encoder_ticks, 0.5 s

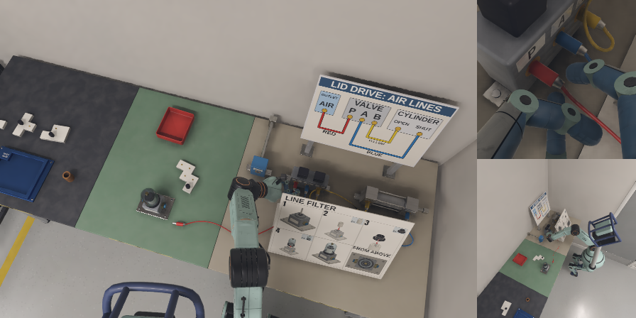R joints -19 34 87 106 -63 57, 612 -7 48, 42 -73 -54, -90 -28 -32, 29, tips 0 29 102, 17 8 144, -17 9 145. Torso joints 154. Base. Camera 134 66 1408, 37 11 -92, 28 -96 0
1837,2438,3042,3251,1329,2700,29,0,29,102,17,8,144,-17,9,145,154,0,0,2048

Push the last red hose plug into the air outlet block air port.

1824,2433,3035,3262,1314,2692,26,0,29,102,15,9,146,-16,8,146,154,0,0,2048
